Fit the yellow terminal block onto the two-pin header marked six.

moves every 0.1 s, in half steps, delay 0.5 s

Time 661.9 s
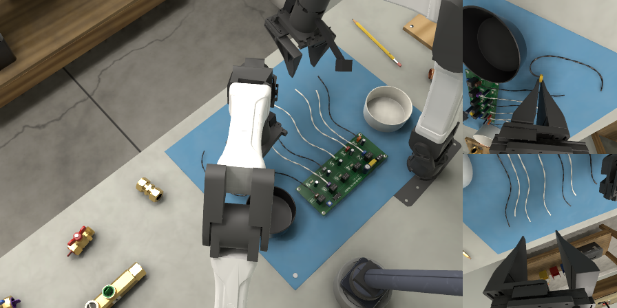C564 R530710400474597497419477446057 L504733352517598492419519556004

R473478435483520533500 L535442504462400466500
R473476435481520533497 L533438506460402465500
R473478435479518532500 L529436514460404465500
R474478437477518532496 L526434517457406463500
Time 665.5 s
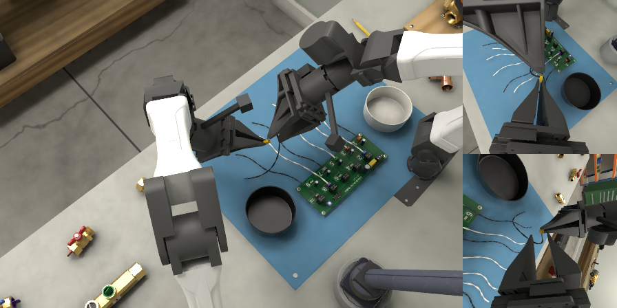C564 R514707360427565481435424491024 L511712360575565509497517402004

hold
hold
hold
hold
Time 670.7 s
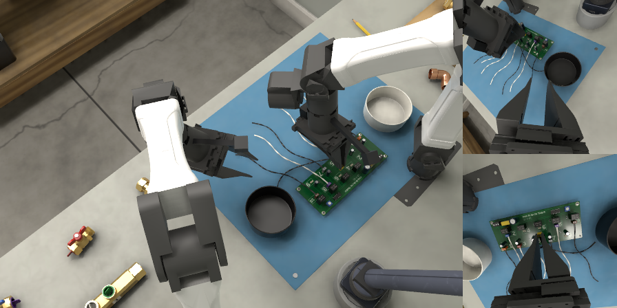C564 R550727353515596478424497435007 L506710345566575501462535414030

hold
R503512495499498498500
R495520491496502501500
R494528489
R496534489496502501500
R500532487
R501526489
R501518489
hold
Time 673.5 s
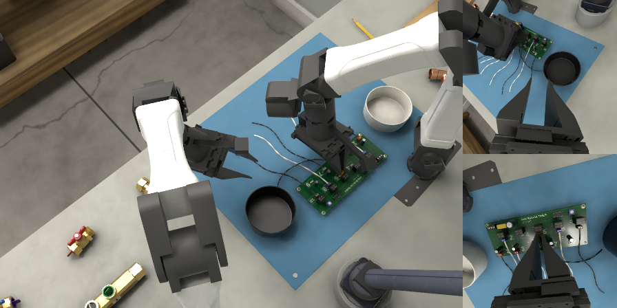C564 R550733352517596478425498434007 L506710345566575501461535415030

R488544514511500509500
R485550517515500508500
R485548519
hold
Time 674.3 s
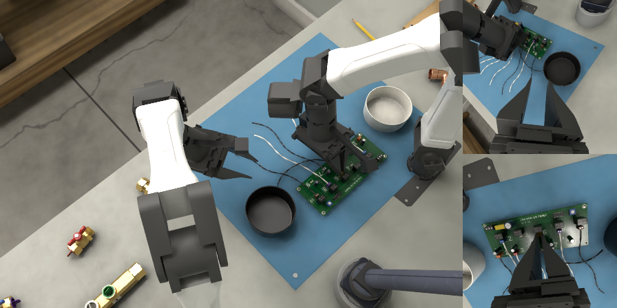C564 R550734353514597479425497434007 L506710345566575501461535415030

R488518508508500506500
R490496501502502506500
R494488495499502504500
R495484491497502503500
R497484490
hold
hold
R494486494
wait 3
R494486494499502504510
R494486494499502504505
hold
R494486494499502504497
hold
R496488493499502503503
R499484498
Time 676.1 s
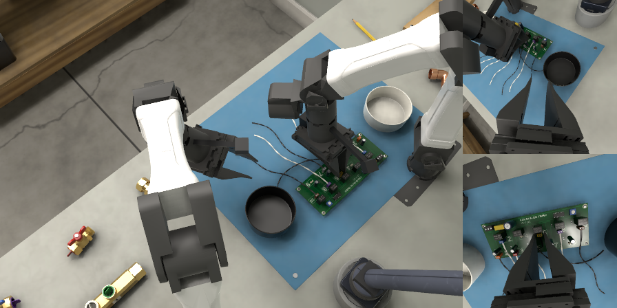C564 R550734352515597478425497434012 L506710345566575501461535415030

R506476505501500497500
R510460505503500497503
R512438505508500498500
R509416501511500501506
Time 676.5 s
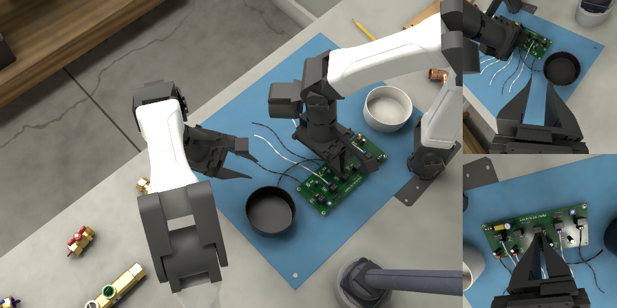C564 R550734352514597478425496434009 L506710345566575501461535415030

R505398503514502506500
R500398500516502510503
R498410501514502512500
R499432503512502511500
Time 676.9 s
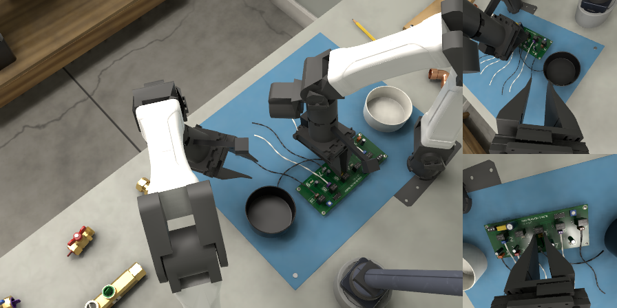C564 R551732352516596479425498434015 L506710345566575501461535415030

R501456502
R501474502506500505500
hold
R496488501503500503500
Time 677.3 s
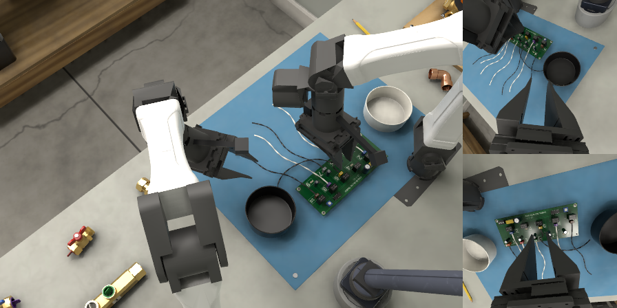C564 R550719352510598484425497434024 L506710345566575501461535415030

hold
hold
hold
hold
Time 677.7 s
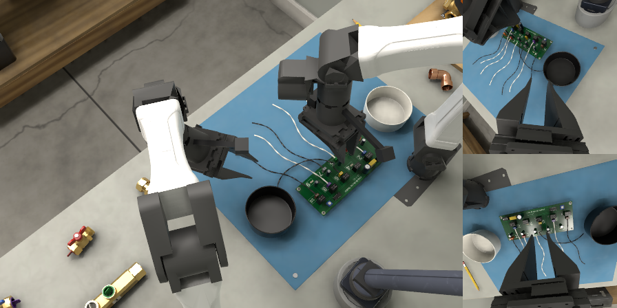C564 R550715352508599486425497434024 L506710345566575501461535415030

hold
hold
hold
hold
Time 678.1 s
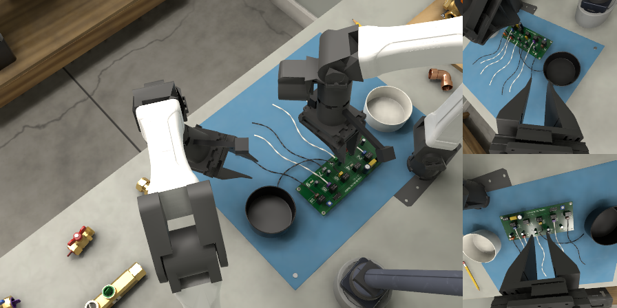C564 R550715352508599486425497434024 L506710345566575501461535415030

hold
hold
hold
hold
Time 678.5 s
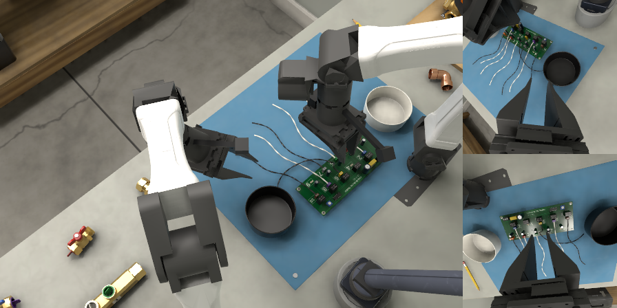C564 R550715352508599486425497434024 L506710345566575501461535415030

done
